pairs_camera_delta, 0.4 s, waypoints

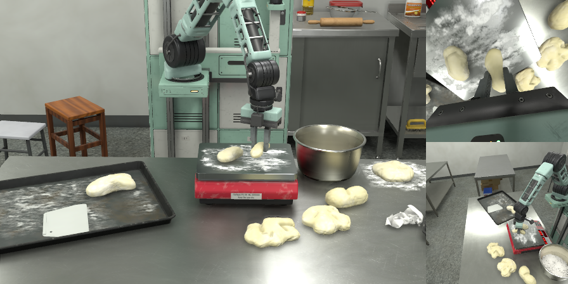R 139 13 1745, -1 92 38, 92 15 -36, 26. Camera 1661, 0 -92 -38

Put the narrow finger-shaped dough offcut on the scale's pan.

position x=+14 y=+14 z=+59 rotation rx=+0.2 ry=+0.0 rz=+0.0 grip=-1
